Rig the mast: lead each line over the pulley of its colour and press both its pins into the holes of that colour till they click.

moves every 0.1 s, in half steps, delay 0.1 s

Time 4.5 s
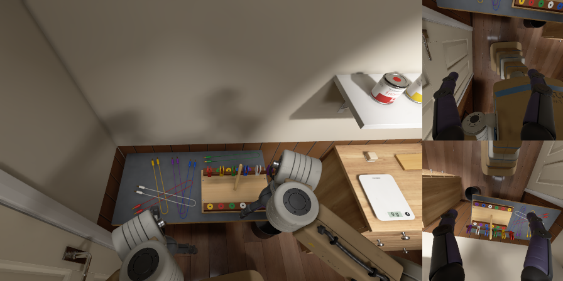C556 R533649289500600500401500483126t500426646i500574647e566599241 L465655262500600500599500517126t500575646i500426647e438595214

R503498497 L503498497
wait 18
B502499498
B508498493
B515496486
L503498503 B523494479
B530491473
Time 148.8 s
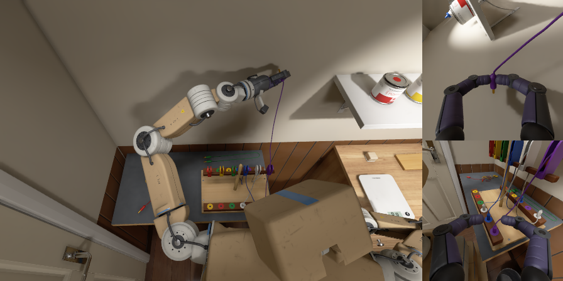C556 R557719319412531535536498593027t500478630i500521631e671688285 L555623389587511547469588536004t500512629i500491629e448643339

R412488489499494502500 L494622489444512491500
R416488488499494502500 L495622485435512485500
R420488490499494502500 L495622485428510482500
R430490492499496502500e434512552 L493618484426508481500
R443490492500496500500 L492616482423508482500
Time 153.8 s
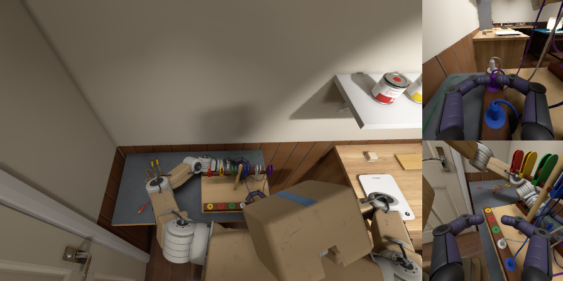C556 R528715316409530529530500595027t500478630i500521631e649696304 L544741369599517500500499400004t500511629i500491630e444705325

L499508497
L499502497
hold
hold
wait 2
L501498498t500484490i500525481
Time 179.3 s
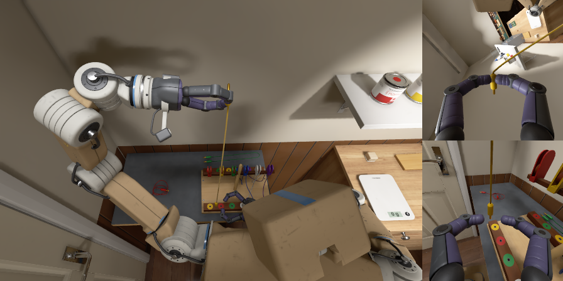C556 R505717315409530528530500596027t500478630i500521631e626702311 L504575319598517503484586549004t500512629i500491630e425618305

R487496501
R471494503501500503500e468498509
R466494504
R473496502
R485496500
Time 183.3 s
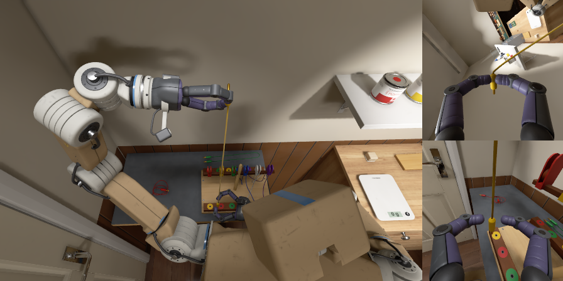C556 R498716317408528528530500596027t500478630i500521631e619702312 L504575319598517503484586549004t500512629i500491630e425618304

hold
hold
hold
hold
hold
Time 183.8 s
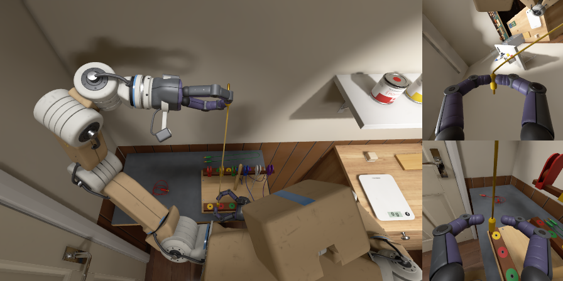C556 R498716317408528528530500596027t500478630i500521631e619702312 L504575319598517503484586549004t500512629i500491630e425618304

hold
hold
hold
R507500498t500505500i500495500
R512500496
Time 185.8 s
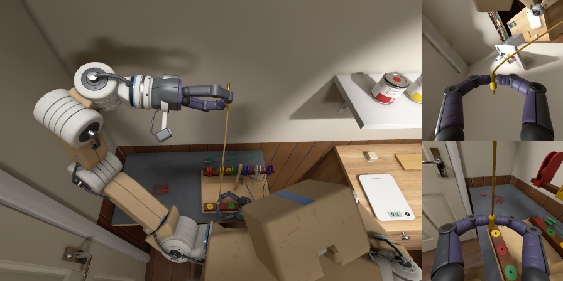C556 R500717317408528528530500596005t500488628i500509629e621702312 L504575319598517503484586549004t500512629i500491630e425618304

hold
hold
hold
hold
hold
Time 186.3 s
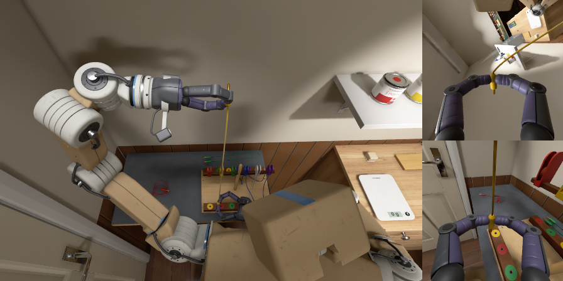C556 R500717317408528528530500596005t500488628i500509629e621702312 L504575319598517503484586549004t500512629i500491630e425618304

hold
hold
hold
hold
hold
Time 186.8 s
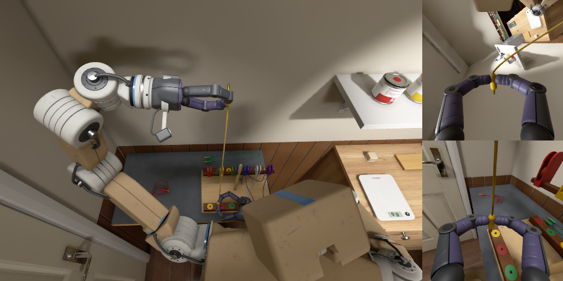C556 R500717317408528528530500596005t500488628i500509629e621702312 L504575319598517503484586549004t500512629i500491630e425618304

hold
hold
L502514501
R498500499500502500500 L500532504501498498500
R489510506500506500500 L497548514501496496500
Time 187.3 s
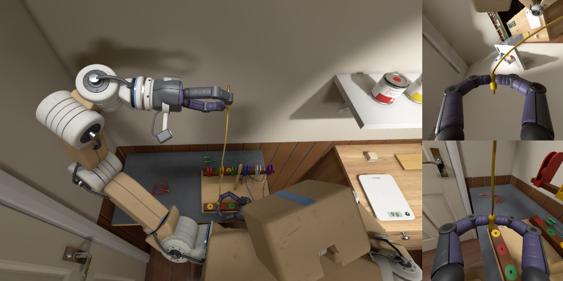C556 R500717317409529529530500595005t500488628i500509629e620703312 L504579319599517504484586549004t500512629i500491630e423621307

R479520515501510498500 L492558520500496494500
R470532521503514499500 L492564527500496494500
R468544522502516501500e457532479 L491564533500494494500
R474550518502512501500e463528479 L492558531502496494500
R481554514e473524481 L493550529501496496500
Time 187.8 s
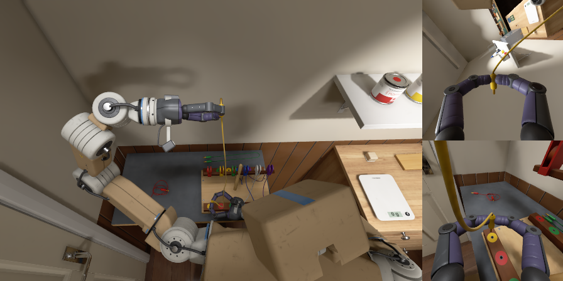C556 R493726322412529538540499592005t500488628i500509629e612709307 L501595328599511508487586549004t500512629i500491630e414640310

R491546507502504501500e483518483 L495538524501498498500
R497534501 L497526518501498498500
R501518498 L500512506
hold
hold
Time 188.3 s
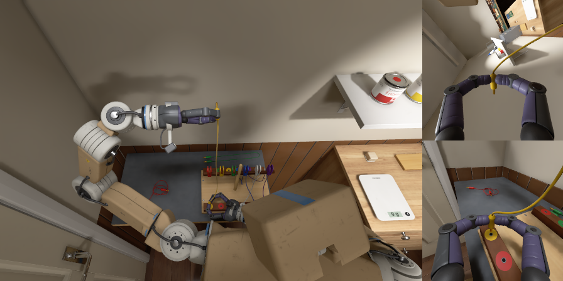C556 R491734324413528540541499591005t500488628i500509629e609712304 L500601332599509510487586549004t500512629i500491630e411647308

hold
hold
hold
hold
hold
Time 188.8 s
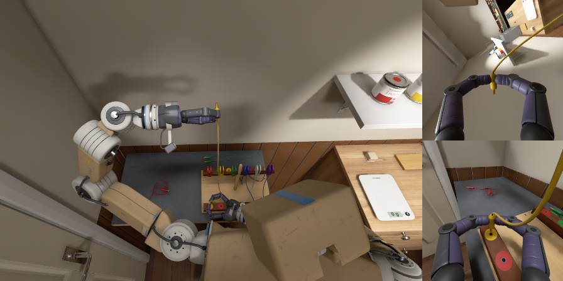C556 R491734324413528540542499591005t500488628i500509629e609712304 L500601332599509510487586549004t500512629i500491630e411647308

hold
hold
hold
hold
hold
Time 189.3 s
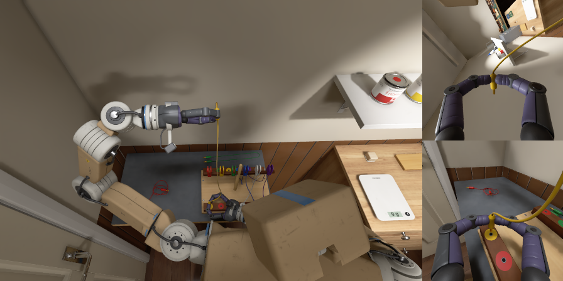C556 R491734324413528540542499591005t500488628i500509629e609712304 L500601332599509510487586549004t500512629i500491630e411647308

R503502497 Lt500485492i500527474
R503508497
R503510497
R501508496
R501504496
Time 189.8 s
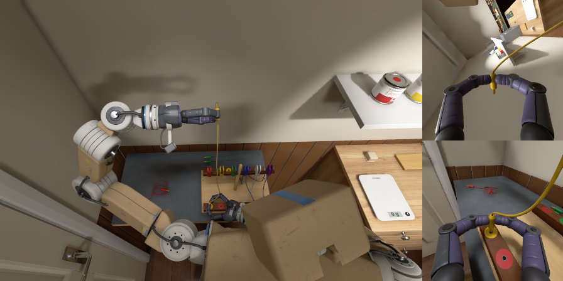C556 R491736324413528540542499591005t500488628i500509629e610713304 L500601332599509510487586549004t500512629i500491630e411647308

R501504496
R503504497
R506502496
R507502494
R507502494
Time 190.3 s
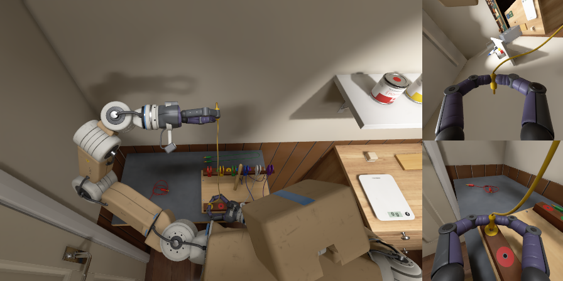C556 R492738323413528540542499591005t500488628i500509630e610714303 L500601332599509510487586549004t500512629i500491630e411647308

R504506495
R501508496
R501512496
R501514496
R503516497
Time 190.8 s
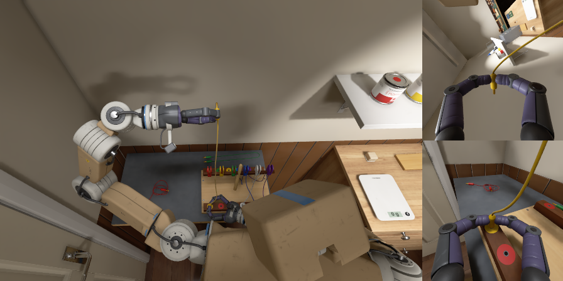C556 R492740323413528540542499591005t500488629i500510630e610715302 L500601332599509510487586549004t500512629i500491630e411647308

R503518497
R503516497
R504516495499500497500
R504516495
hold
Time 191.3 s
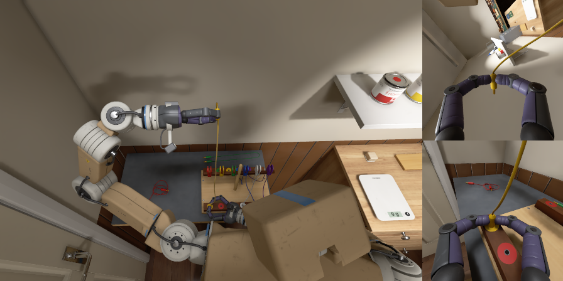C556 R492741323413527540542499591005t500488628i500510630e610716301 L500601332599509510487586549004t500512629i500491630e411647308

R504510495
R504504495e500494506
R504502495e500494506
Re501498503
hold
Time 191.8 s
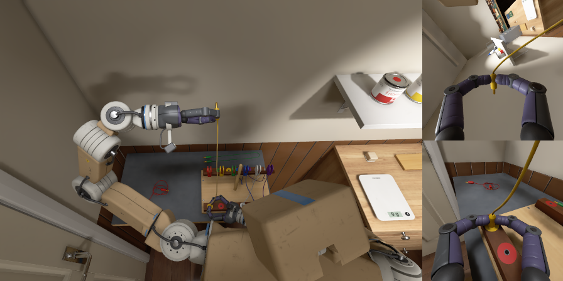C556 R492741323413528540541499591005t500488628i500510630e610715302 L500601332599509510487586549004t500512629i500491630e411647308

hold
hold
hold
hold
hold
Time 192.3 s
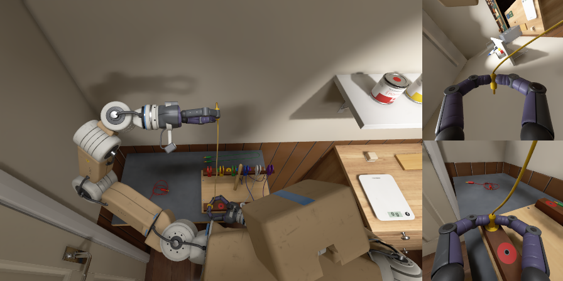C556 R492741323413528540541499591005t500488629i500510630e610715302 L500601332599509510487586549004t500512629i500491630e411647308

R503498497t500515490i500476482 L512500513
R501496496t500506496i500488494 L524502533
Rt500499500i500500501 L536504555
R501496496t500497500i500502500 L543504566
Rt500496500i500504500 L547506572
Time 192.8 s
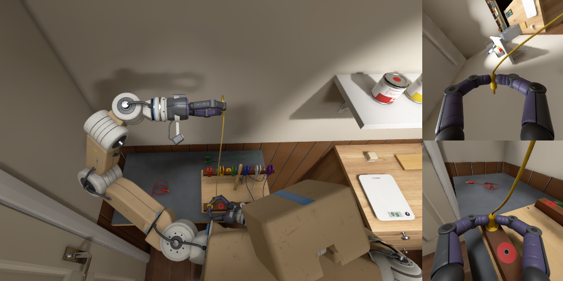C556 R492741323413529540541499591009t500486629i500511631e610715302 L506602343599509509487586549004t500512629i500491630e416645314

R501494496t500490501i500511499 L546508574
R511484494t500492501i500512500 L548512575
R523470490t500496501i500508500 L549516573
R534452484i500502500 L549522573e534498533
R540442481500498500500 L547526570e535500531
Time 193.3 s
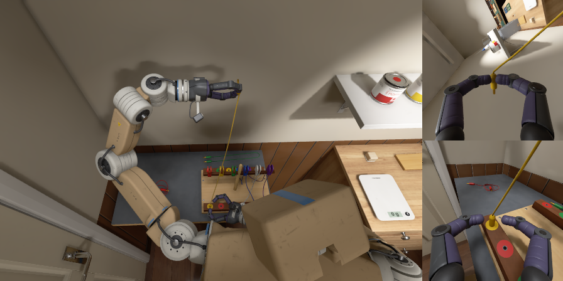C556 R496735321413529540541499591028t500478630i500522630e614714303 L518606363599509509487586549004t500512629i500491630e426642325

R540432481500496500500i500499500 L544530569e535504531
R540430481500492500500 L543534571e539506533
R550438483500492500500 L532536571e538502528
R564450485500492500500 L521540571498498499500
R573464488500492500500e579452512 L502560550493498502500
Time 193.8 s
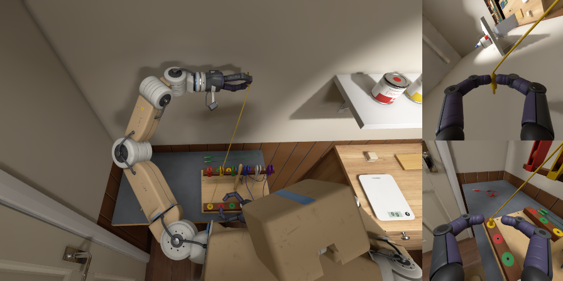C556 R508720318411529535537499593027t500478630i500522630e627705309 L527616382599509509488586549004t500512629i500491630e436643332

R577476490500490500500 L483584526488498504500
R575484491498492499500 L467602506473498504500
R569486493497492501500 L464612494455496504500
R552490495 L463614490442494501500
R538494496500496500500 L463616490434494500500
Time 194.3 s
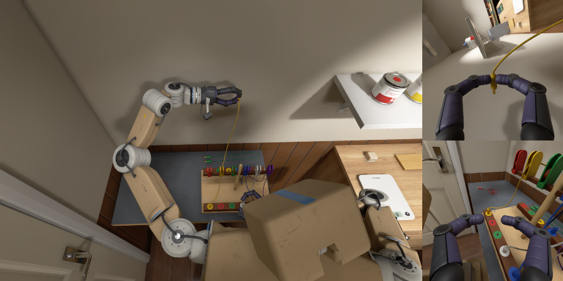C556 R526716316409529529531500595027t500478630i500522630e647695306 L519643385599514509485597520004t500512629i500491630e428657330

R519496497 L468612487430494498500
L474614485426492497500
L479614483422492495500t500484490e479556477
L485610479420492494500
L492606476422494495500
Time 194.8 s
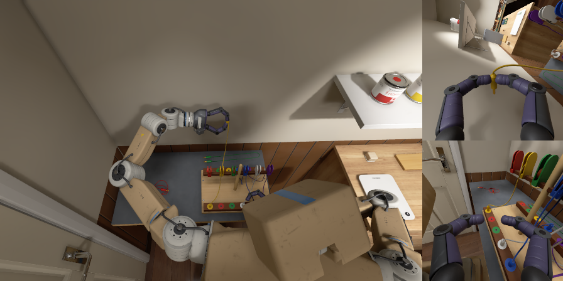C556 R528715316409530528530500595027t500478630i500522630e649694305 L512673382599515506489589455004t500512629i500491630e422673324

R503498497 L498606473424494496500t500481487i500527478
L501604470424494496500
L506606468423494498500
L512614464423494498500
L518612466428494497500
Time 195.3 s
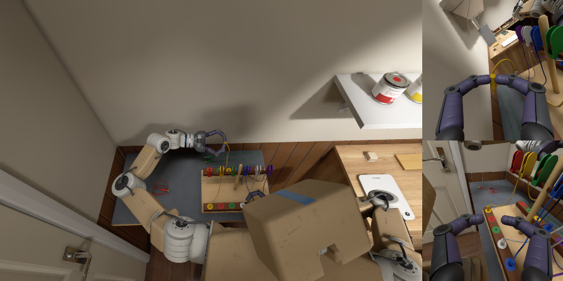C556 R528715316409530528530500595027t500478630i500522630e649694305 L513701375599513502496540408004t500511629i500491630e422687319

L528612466432494499500
L536604469442496499500
L534590475468498500500
L524580482
L513556490
